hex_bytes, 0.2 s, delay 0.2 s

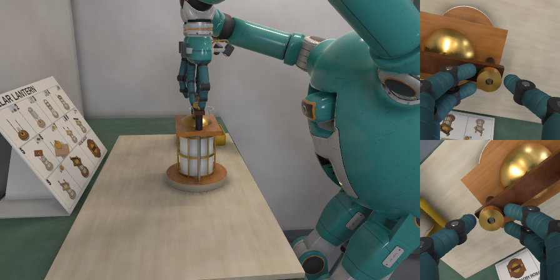R -41 155 904, 0 100 0, -47 0 -88, 31, tips 0 -24 146, 12 23 146, -12 24 147. L -23 154 767, 0 100 1, 26 0 -97, 30, tips 0 24 145, 12 -23 146, -12 -23 146. Base. Camera 403, 0 31 95, 100 -1 0

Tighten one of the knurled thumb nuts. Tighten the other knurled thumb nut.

800800800800800800CD080083F7FF8007D880E8007C17FF800800800800800800CB88007CC80080082880180082D7FF800800800
